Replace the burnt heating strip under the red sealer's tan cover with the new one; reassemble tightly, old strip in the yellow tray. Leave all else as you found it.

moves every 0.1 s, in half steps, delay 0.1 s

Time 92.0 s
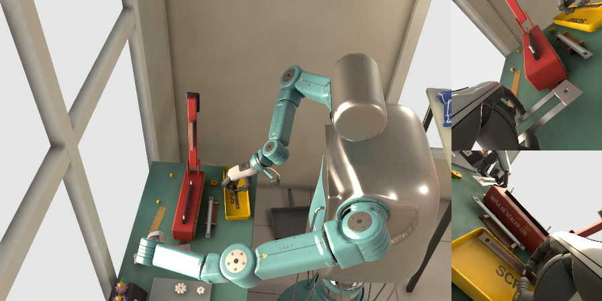C545 R507825529482598499402482495003t517533607i519558608m507544566e563756596 L450828464507600504523502403018t516476606i518431608m506455563e511759412

R501528498
R500516500
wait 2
Rt500501499i500499499
Rt499500500i500499500
Rt500499500i500501500
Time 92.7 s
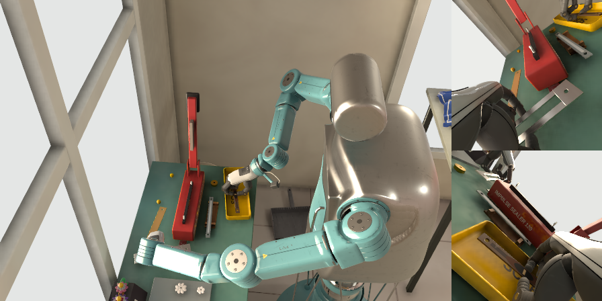C545 R507829528482598499402482495003t517533607i519558607m507544566e563758595 L450828464507600504523502403018t516476606i518431608m506455563e511759412

Rt500498500i500502500
Rt500497501i500503500
Rt500497500
Rt500497500
Rt500497500i499503501
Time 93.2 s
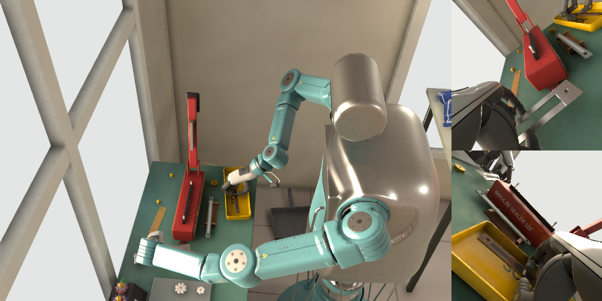C545 R507829529482598499402482495005t517532607i519559607m507544566e563758595 L450828464507600504523502403018t516476606i518431608m506455563e511759412

R508504501t500497500
R519502500
R523494502t500496501i500503501
R513480500501502498500
R493464485500504494500t499493500i499508500m500500502
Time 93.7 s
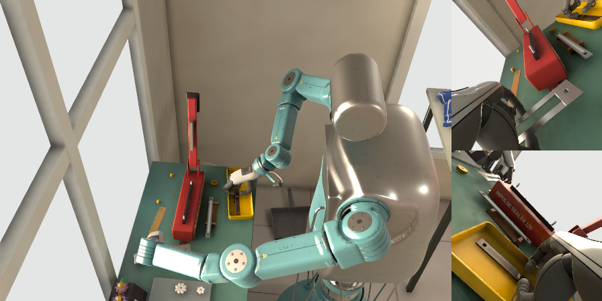C545 R510829529482598499402482495008t517530606i518561608m507544566e564758596 L450828464507600504523502403018t516476606i518431608m506455563e511759412

R472452460500508483500t499490501i498512500m500499505e441488476 Lt502494498i501509497
R459456438499512474500t498487502i498516501m500500506e411494451
R449466424499512472500t497484511i498517510m500500505e400500430
R447478417501512475500t498485515i498518517m500500503e404504418
R447482417500512477500t501489514i499512515m500500502
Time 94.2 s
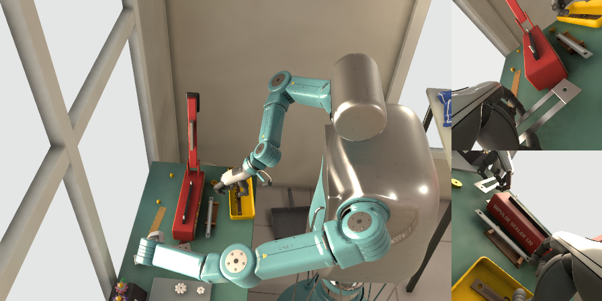C545 R503819518497600499400497503031t516515610i516578611m507544572e549757587 L450828464507600504523502403018t518476606i518431608m506455563e511759412

R457492431499510478500t503494508
R472502454500508483500t501499503
R485508476499504491500t501499501
R493504491t500499500
Rt499498500
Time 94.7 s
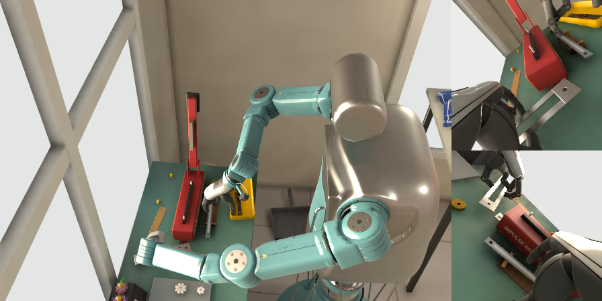C545 R495817502514599499402514511048t516505625i515591626m507544574e535758570 L450828464507600504523502403018t518476606i517431608m506455563e511759412

hold
hold
R499512502
R499522502
R500526500
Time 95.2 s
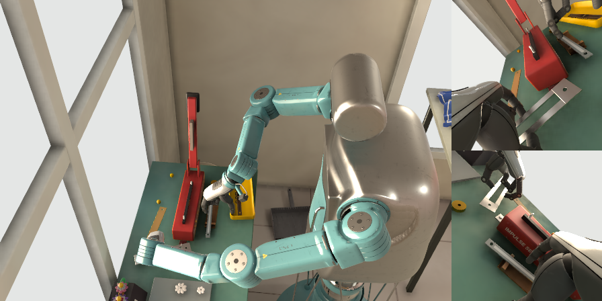C545 R494818502514599498401514510050t516503624i515590626m507544574e535759570 L450828464507600504523502403018t518476606i517431608m506455563e511759412

R503522499
R506514500
R509504499
R513502498
R513502498
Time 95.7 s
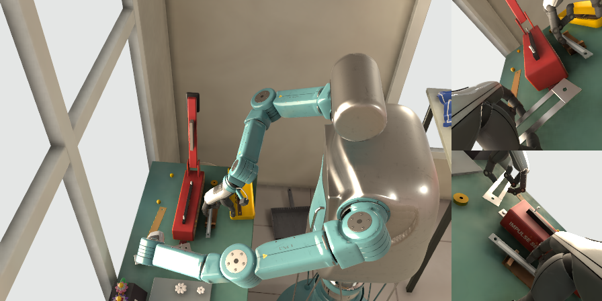C545 R495823502513599498401513510050t516503624i515591626m507544574e536761570 L450828464507600504523502403018t518476606i517431608m506455563e511759412

R513502500
R513500500t500501499i501498498
R508496501500500500500t500506494i500492490e497494503
R503490499501500503500t500511485i501488482
R496490501500498506500t500511483i501489484
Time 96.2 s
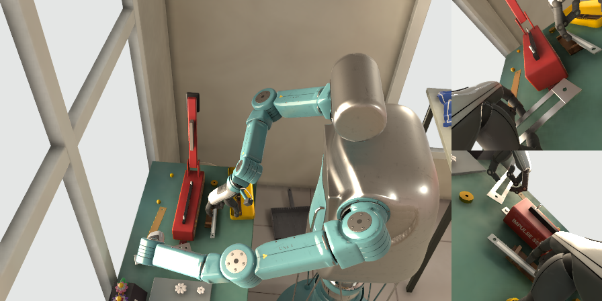C545 R498822502513599499401513510046t516505623i515587623m507544574e536761571 L450828465507600504523502403018t518476606i517431608m506455563e511759412

R491492501500498506500t500509487i501491491
R489498502502498507500t501511494i501490498
R489500500501498509500t501510498i501488500 Lt499494498
R489504502501498509500t502511499i501495500
R488504504499498508500i501495500
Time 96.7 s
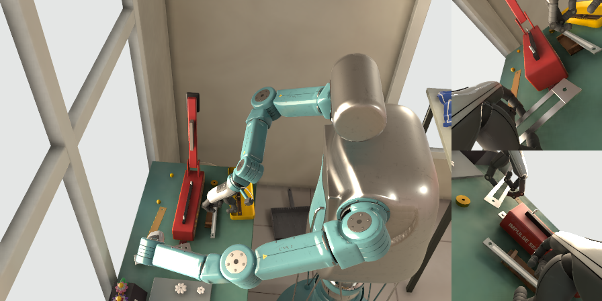C545 R496821502507600500401507509020t517522607i517570608m507544574e536761571 L450828464507600504523502403018t518476606i517431608m506455563e511759412

R486504503499498508500t500500499i501496498
R489506502501498509500t499493500i500498500
R489506502501498509500t500498500i500499500
R489506500502498507500t500502501
R489508502502498507500t500504500
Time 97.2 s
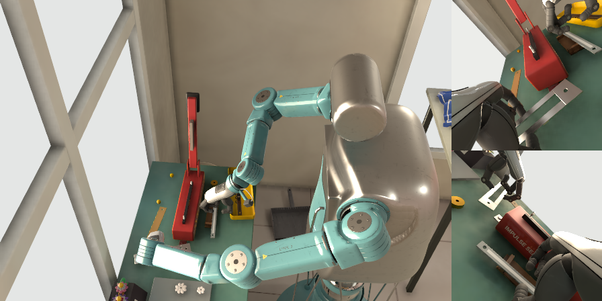C545 R493822503500600500400500507015t517524606i518564607m507544574e537761571 L450828464507600504523502403018t517476606i517431608m506455563e511759412

R491508501499498508500t500504500
R495512502499498508500t500507497i501493497m500500499
R497512501t500502500i500500501m500500501
R500510500501498503500t500503499i500497499m500499500
Rt500498501i499504501m500500501
